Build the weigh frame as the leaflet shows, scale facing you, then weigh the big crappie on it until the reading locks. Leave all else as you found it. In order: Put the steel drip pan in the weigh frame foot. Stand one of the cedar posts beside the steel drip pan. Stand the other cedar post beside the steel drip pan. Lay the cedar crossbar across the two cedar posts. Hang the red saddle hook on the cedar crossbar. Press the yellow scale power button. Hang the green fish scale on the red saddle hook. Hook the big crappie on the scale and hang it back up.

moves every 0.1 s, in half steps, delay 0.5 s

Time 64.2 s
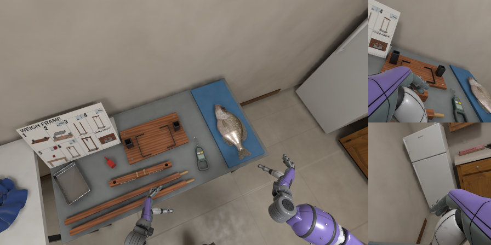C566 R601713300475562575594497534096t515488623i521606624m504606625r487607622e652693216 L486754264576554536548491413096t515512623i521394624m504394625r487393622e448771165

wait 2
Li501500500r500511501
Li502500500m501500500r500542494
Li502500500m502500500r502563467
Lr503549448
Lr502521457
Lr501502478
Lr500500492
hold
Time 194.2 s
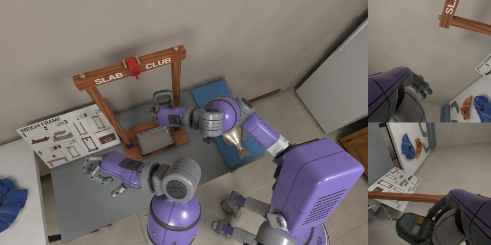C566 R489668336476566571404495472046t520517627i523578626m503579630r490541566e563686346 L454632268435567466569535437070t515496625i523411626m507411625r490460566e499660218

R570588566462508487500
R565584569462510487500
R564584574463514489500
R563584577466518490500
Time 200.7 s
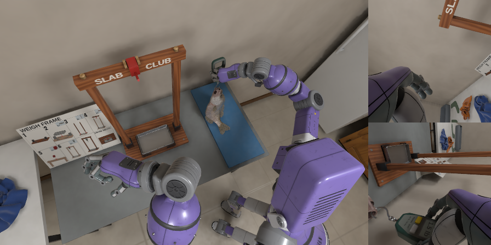C566 R547697403473562574411512457045t522518627i524579626m502577634r490541566e644695362 L454632268435567465569535437070t515496625i523411626m507411625r490460566e499660218

R423460378506506515500m500491499
R396488384507506505500t498525496m500490499
R380492396509506499500
R369492409511508496500m500490500
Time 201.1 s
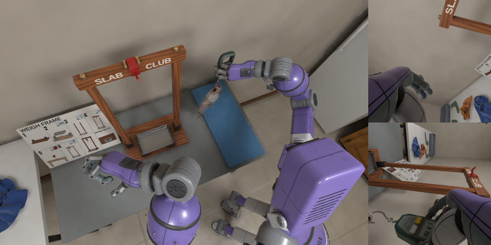C566 R545667384456553573412490454045t522517627i524578626m502576634r490541566e637695365 L454632268435567465569535437070t515496625i523411626m507411625r490460566e499660218

R360490417512508493500
R363490427512506493500
R374488434512504493500
R387460445512504493500
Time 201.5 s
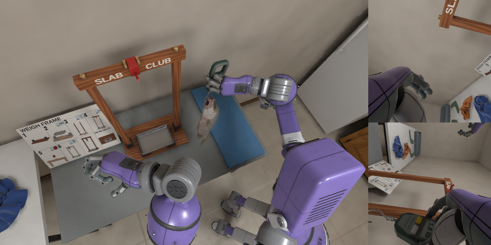C566 R530656360453545576412482456045t521517627i525578626m502577634r490541566e609692367 L454632268435567465569535437070t515496625i523411626m507411625r490460566e499660218

R399428457510502494500
R415436473509500495500
R424468488508500493500
R434492510506500494500
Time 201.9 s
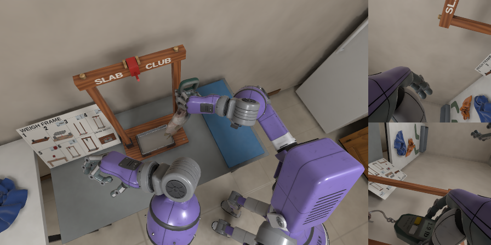C566 R503655344459542581409490460045t522517628i525578626m501576635r490541566e579684358 L453632268435567465569535437070t515496625i523411626m507411625r490460566e499660218

R442494527504498495500
R458496543
R471496554
R479496560
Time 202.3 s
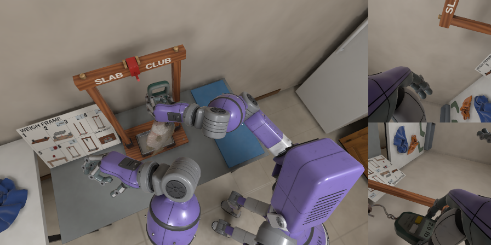C566 R482645335464538585408498462045t523517627i524578626m501576636r490541566e561672342 L453632268435567466569535437070t515496625i523411626m507411625r490460566e499660218

R481498555
R488520535
R497542511
R503540501
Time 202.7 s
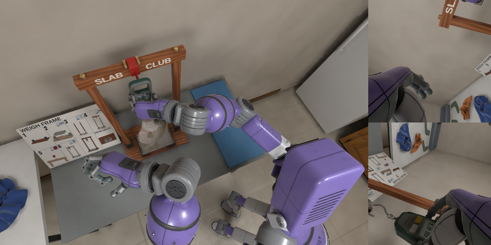C566 R470645338466538586408504462045t523517627i524578626m501576636r490541566e557670336 L453632268435567465569535437070t515496625i523411626m507411625r490460566e499660218

hold
R503498498500500500500
hold
R500502500t497520497i498488498m501493499
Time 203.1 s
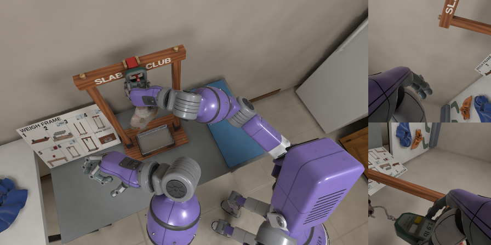C566 R466645348465537586408503462045t523517627i524578626m501576636r490541566e557671337 L453632268435567466569535437070t515496625i523411626m507411625r490460566e499660218

Rt499508500i499495500m500497500
Rt500499500i500501500m500501500
R501500497i500501500m499501500
Rt500499500i500502499m499501499
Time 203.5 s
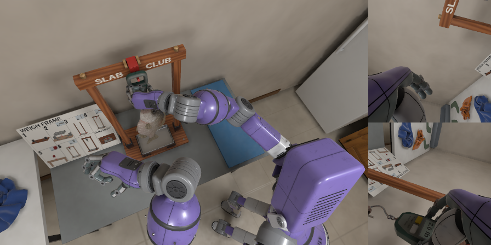C566 R466652349465537586408503461045t523517628i524578626m501576636r490541566e558675340 L454632268435567466569535437070t515496625i523411626m507411625r490460566e499660218

R502500492t500498501i500502500m499502499
R505500488t498489500i500507500m501500497
R511502475t495483497i500513500m503503495
R517502462t494482497i500512500m504505495
